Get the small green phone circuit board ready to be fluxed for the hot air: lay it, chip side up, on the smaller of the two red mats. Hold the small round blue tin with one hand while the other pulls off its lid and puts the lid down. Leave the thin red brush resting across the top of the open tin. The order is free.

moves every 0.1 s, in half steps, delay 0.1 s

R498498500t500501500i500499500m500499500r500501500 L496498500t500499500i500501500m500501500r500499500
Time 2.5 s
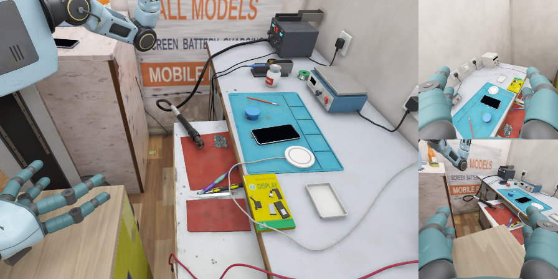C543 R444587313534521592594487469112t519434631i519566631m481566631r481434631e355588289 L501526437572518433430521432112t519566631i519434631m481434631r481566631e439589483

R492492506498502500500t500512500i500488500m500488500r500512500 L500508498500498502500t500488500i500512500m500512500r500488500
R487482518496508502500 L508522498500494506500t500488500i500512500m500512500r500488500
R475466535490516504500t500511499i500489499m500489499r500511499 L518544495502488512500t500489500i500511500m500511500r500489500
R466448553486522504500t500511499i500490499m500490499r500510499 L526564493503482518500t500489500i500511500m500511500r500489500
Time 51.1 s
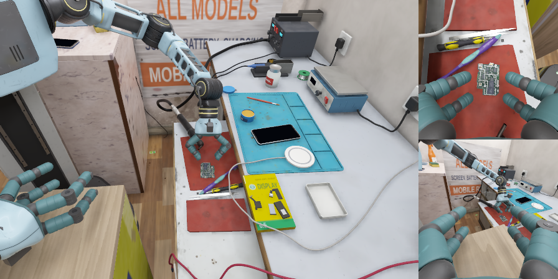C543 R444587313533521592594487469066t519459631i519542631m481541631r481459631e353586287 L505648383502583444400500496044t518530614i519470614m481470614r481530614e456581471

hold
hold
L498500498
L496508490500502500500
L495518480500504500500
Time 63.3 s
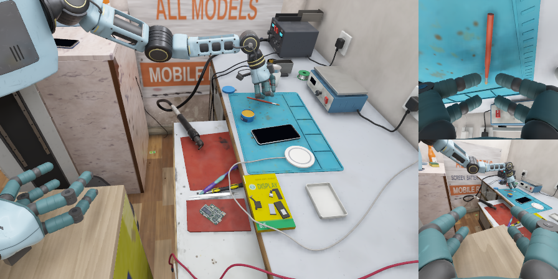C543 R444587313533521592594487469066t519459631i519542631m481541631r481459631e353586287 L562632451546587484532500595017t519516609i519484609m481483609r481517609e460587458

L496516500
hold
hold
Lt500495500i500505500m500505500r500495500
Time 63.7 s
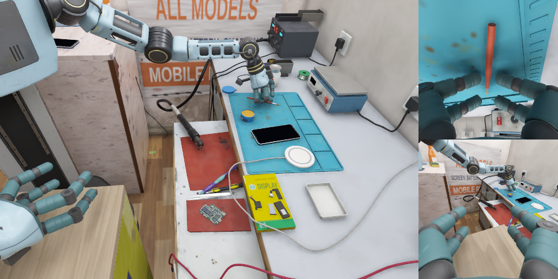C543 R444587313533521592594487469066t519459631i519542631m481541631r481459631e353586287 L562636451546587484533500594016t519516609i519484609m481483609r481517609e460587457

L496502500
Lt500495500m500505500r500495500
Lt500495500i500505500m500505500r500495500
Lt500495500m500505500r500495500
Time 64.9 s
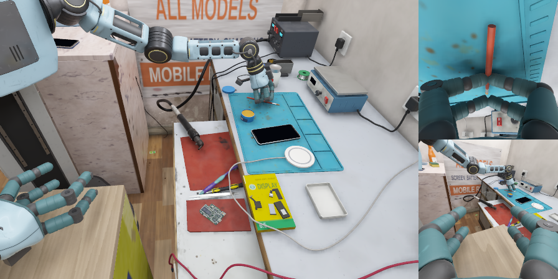C543 R444587313533521592594487469066t519459631i519542631m481541631r481459631e353586287 L562637451546588484533500594000t519507608i519492608m481494609r481506609e460587457

hold
L498498500
L498494498
L498488498
L498482500
L498474500
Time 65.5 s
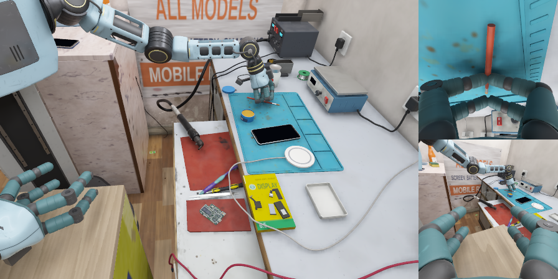C543 R444587313533521592594487469066t519459631i519542631m481541631r481459631e353586287 L562636451545588484533500594000t519506609i519492608m481494609r481506609e460587457

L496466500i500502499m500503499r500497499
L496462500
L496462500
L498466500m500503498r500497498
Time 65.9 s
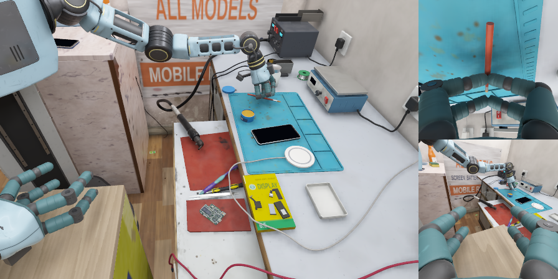C543 R444587313533521592594487469066t519459631i519542631m481541631r481459631e353586287 L562631451546588484533500595000t519506609i519492608m481494609r481506609e460587459

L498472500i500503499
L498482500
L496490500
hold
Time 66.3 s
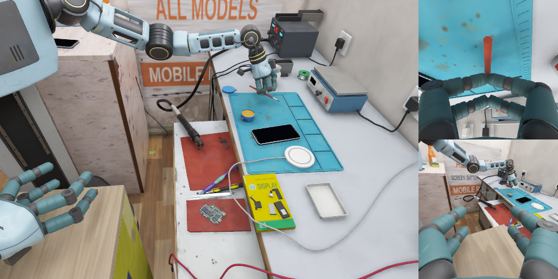C543 R444587313533521592594487469066t519459631i519542631m481541631r481459631e353586287 L562626451546588484533500595000t519506609i519492609m481494609r481506609e461585460

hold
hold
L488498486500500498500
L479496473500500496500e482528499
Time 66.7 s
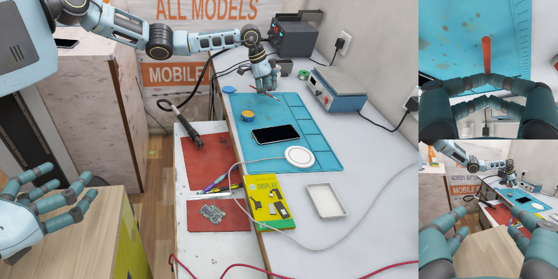C543 R444587313533521592594487469066t519459631i519542631m481541631r481459631e353586287 L562626451546587484533500595000t519506609i519492609m481494609r481506609e460585460

L466496455498500494500
L460494443496500492500
L454496438496500490500i500503498
L452496434496502490500i500504497m500504497r500496497
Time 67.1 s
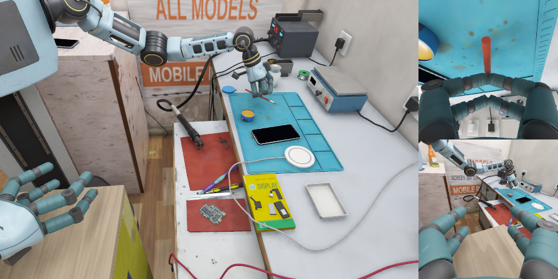C543 R444587313533521592594487469066t519459631i519542631m481541631r481459631e353586287 L557625443549585483532500595000t519506609i519492609m481494609r481506609e455592461

L452496434496502490500t500497498m500505497r500495497
L454496434496502492500i500505497m500505496r500495496
L456498438498500492500i500505496m500506496r500494496
L460502443498500492500t500496497i500506495m500506495r500494495e474518507
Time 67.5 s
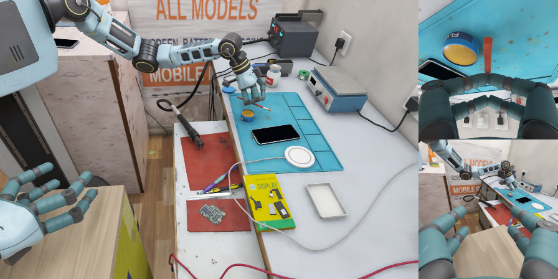C543 R444587313533521592594487469066t519459631i519542631m481541631r481459631e353586287 L548625431554582481533500594000t519506609i519493609m481494609r481506609e448599461

L471512459i500505496m500505496r500495496e480510511
L481520479t500497498i500504497m500505497r500495497
L492524492m500504497r500496497
L496522498t500499499i500502499m500502499r500498499
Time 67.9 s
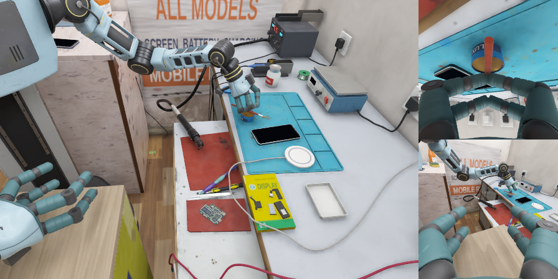C543 R444587313533521592594487469066t519459631i519542631m481541631r481459631e353586287 L544627424557580481533499595000t519506609i519493609m481494609r481506609e444602463

L498514500i500501499m500501499r500499499
Lt500506500i500494500m500494500r500506500
Lt500512500i500490500m500488500r500512500
hold
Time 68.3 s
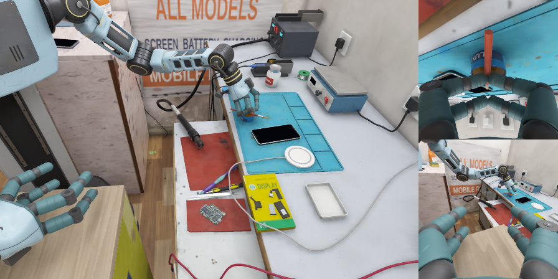C543 R444587313533521592594487469066t519459631i519542631m481541631r481459631e353586287 L544630424557580481533500594003t519509609i519490609m481491609r481509609e443603462

L498498500i500494500
hold
hold
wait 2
L498482500t500505500i500495500m500495500r500505500
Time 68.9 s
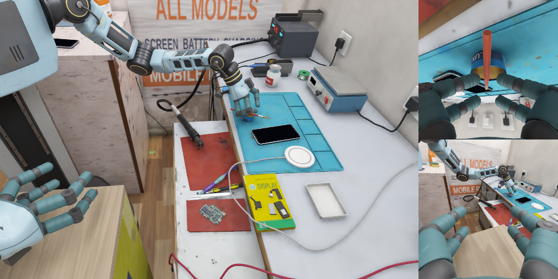C543 R444587313533521592594487469066t519459631i519542631m481541631r481459631e353586287 L544630424557580481533500594019t519518609i519482609m481482609r481518609e443603462

L496462500t500506500i500494500m500494500r500506500
L488442500t500511505i500488505m500489505r500511505
L476430503r500509505
L448426506t500506504
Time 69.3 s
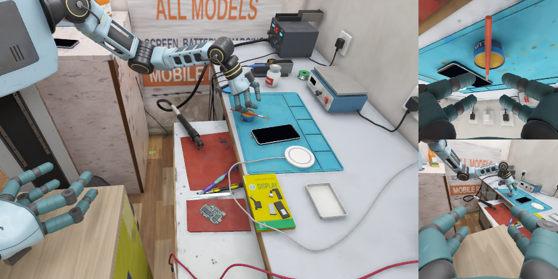C543 R444587313533521592594487469066t519459631i519542631m481541631r481459631e353586287 L543623424557580481533500594036t519527612i519474611m481474612r481526612e444602463

L420426507500500502500i500497502
L400424508500500504500
L394426508
L400432508
